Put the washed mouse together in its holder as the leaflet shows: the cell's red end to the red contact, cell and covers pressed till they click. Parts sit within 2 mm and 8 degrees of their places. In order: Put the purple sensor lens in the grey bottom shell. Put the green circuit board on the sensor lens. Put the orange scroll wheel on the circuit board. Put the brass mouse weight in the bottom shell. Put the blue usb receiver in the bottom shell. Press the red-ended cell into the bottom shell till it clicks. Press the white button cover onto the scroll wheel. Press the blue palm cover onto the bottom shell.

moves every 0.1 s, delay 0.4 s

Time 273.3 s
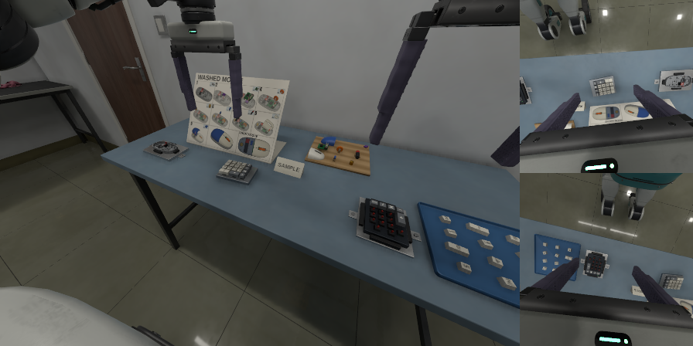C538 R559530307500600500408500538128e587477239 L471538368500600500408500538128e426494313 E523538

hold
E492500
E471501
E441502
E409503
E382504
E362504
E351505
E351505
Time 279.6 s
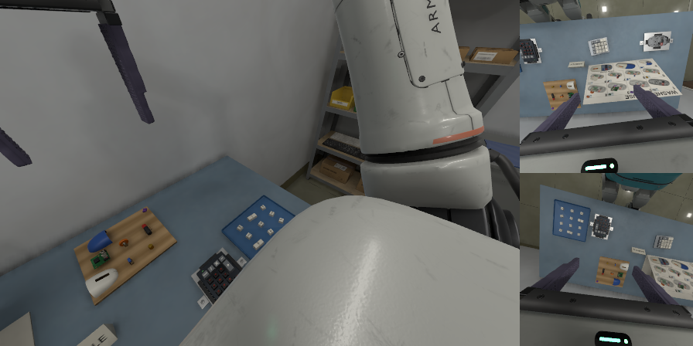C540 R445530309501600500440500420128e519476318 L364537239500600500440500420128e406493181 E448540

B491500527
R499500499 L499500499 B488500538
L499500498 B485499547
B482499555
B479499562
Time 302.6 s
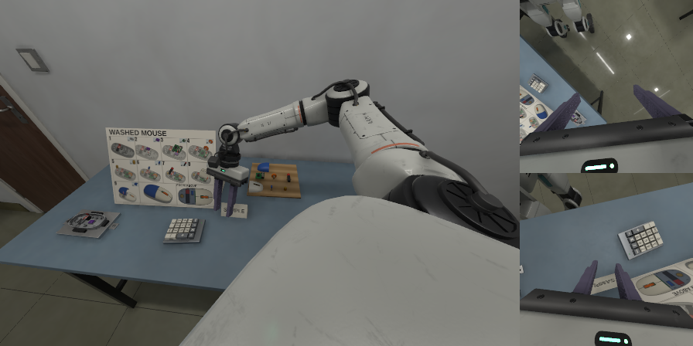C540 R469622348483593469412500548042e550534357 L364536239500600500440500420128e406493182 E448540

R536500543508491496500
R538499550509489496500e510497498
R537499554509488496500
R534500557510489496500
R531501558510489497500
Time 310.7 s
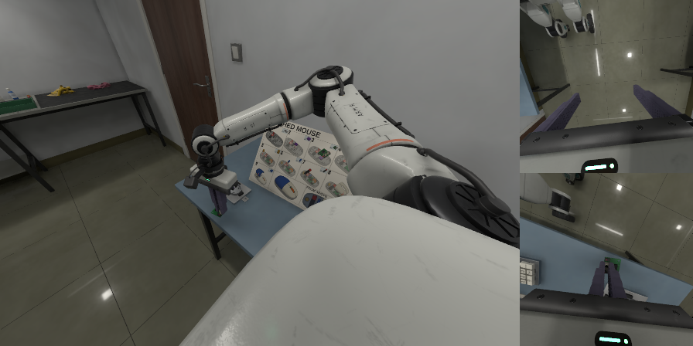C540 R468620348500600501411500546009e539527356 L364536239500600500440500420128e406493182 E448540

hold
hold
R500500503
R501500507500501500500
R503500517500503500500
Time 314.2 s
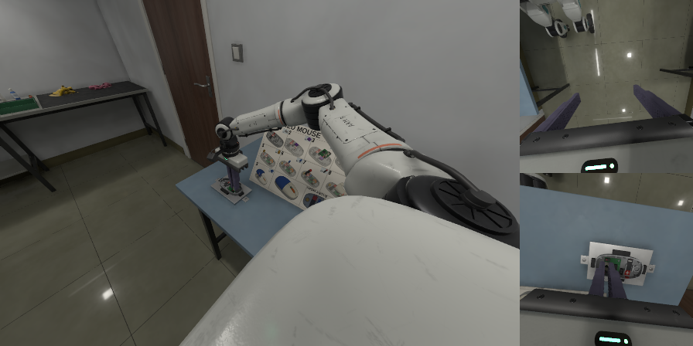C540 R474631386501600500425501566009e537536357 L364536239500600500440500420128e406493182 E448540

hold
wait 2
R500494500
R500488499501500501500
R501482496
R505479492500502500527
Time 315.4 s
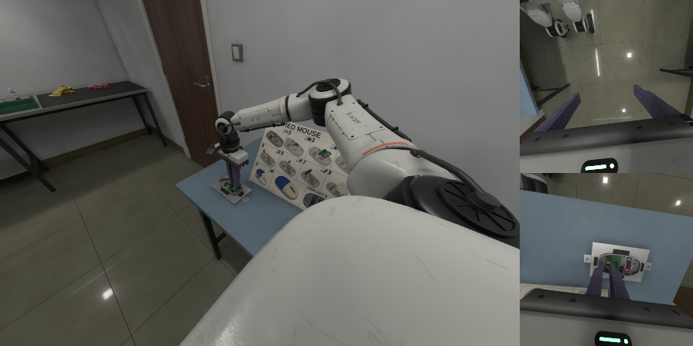C540 R476623384500600501426499568017e544532357 L364536239500600500440500420128e406493182 E448540

R527501446499514500500e532510493
R523500456499512499500
R517500468499509499500
R510501480499505499500
R505501491499502500500
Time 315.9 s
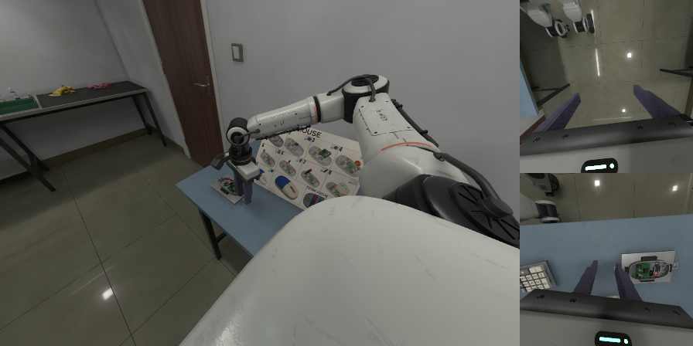C540 R489621358499600501444499583042e563533354 L364536239500600500440500420128e406493182 E448540

R502500497
hold
hold
hold
B499500497
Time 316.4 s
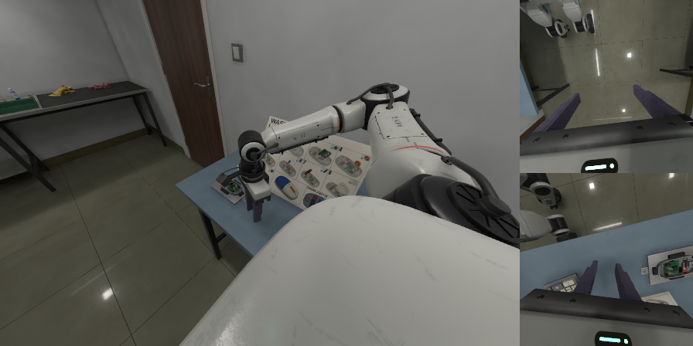C540 R496622345499600501454499589042e568535352 L364536239500600500440500420128e406493182 E448540

B495500488
B489500475
R502500499 L502499501 B483501461
B479501450
R501500500 B476501441
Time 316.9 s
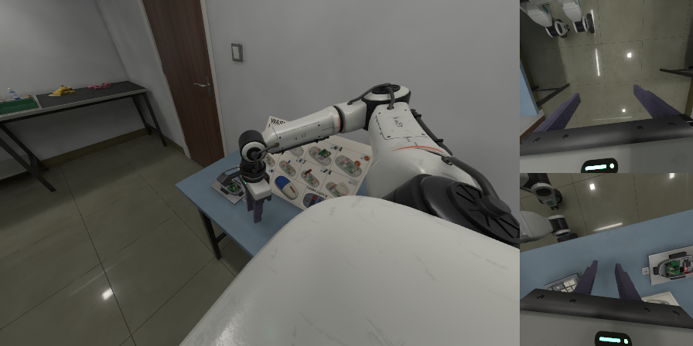C540 R496622345500600500454500589042e570535352 L364536239500600500440500420128e406493182 E448540

R501500501500501500500 L500500501 B473501434
B470502429
B469502426
B469502426
B470502429
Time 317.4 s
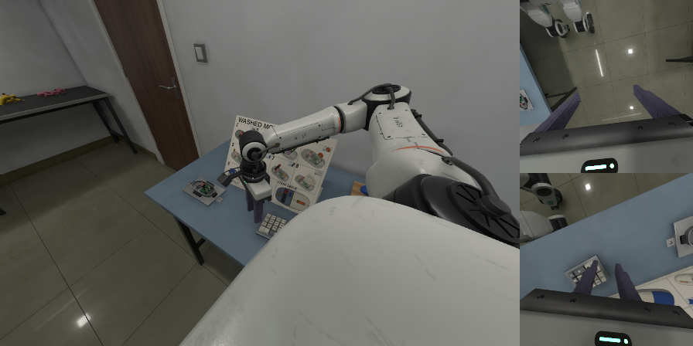C540 R496622345500600500454500589042e573535350 L364536239500600500440500420128e406493184 E448540

B473502434
B476502441
B479501450
B484501461
R499500500 L499500499 B489501473
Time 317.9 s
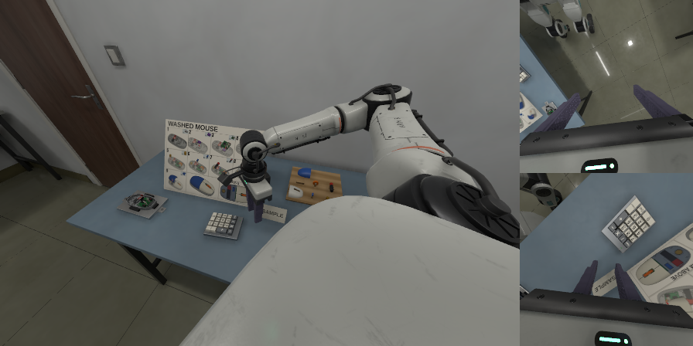C540 R496622345499600500455500589042e573535350 L364536239500600500440500420128e406493184 E448540

B495500486
R498500499500499499500 L498501498
hold
hold
R500500500
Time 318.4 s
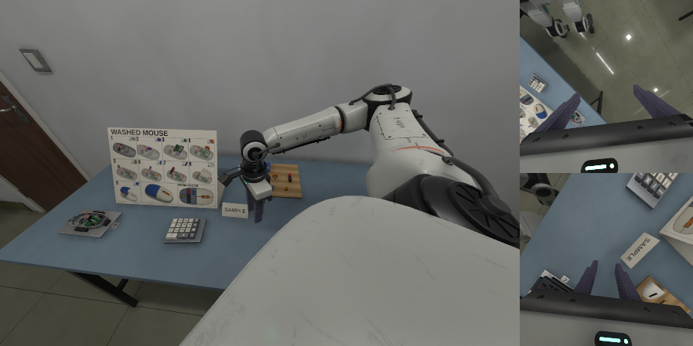C540 R496622345499600500455500589042e569535352 L364536239500600500440500420128e406493183 E448540

hold
hold
hold
R501500502
R502500506500501500500
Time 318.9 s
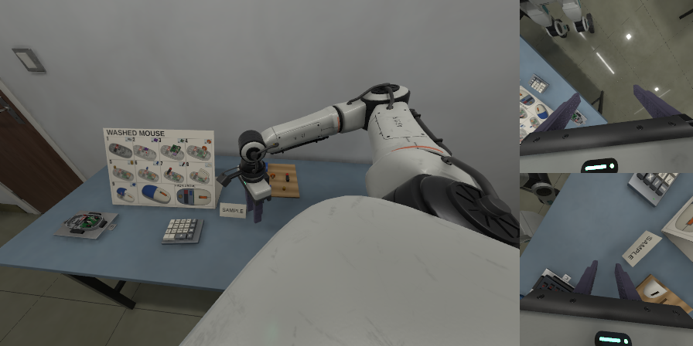C540 R496622345500600500454500589042e568535353 L363536239500600500440500420128e406493182 E448540

R504500514500504500500
R507500524500506500500
R512500538500509500500
R515500548500512500500
R517500555500513500500
R517500558501514500500
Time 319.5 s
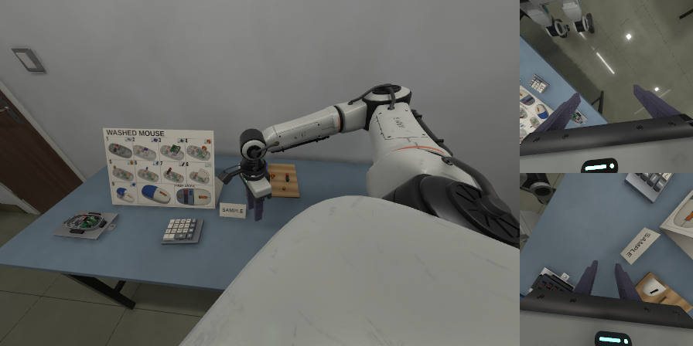C540 R497622350500600500458500591042e570535352 L363536239500600500440500420128e406493182 E448540

R518500559501515500500
R518500559501514500500e491496503
R517501557501513500500
R515501552501512500500
R512507541501510500500
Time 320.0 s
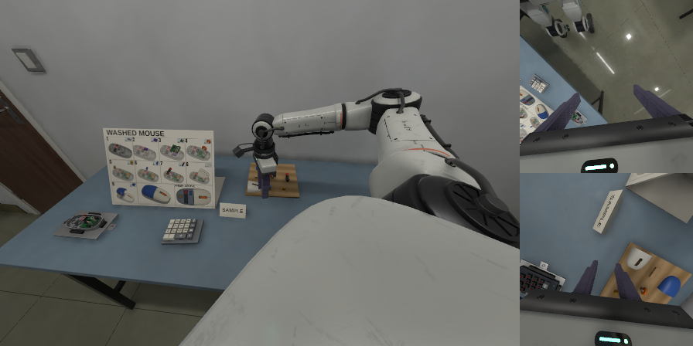C540 R505622378500600500480500598042e573537351 L363536239500600500440500420128e406493182 E448540

R508511531501507500500
R505510519501504499500
R502505508501502499500
R500502503501501500500
hold
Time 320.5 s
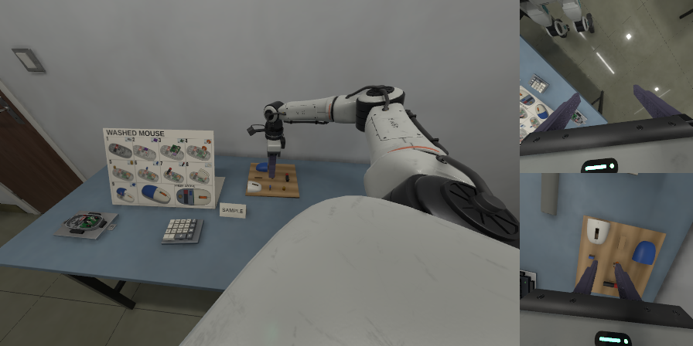C540 R513624405499600499503501600042e563536354 L363536239500600500440500420128e406493182 E448540

R500501500
hold
hold
hold
hold
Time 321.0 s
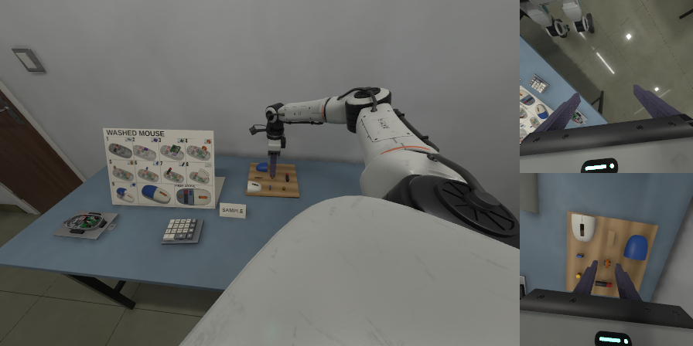C540 R514626409500600500506500600042e562537355 L363536239500600500440500420128e406493182 E448540

R501504501500500500475
R502507502
R501508501
R500508500
R500507500
R500506500
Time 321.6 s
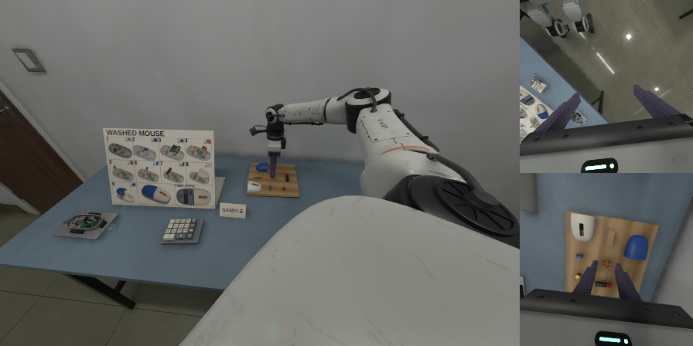C540 R515628409500600500506500600040e561537355 L363536239500600500440500420128e406493182 E448540

hold
hold
R500500500500500500490
hold
hold
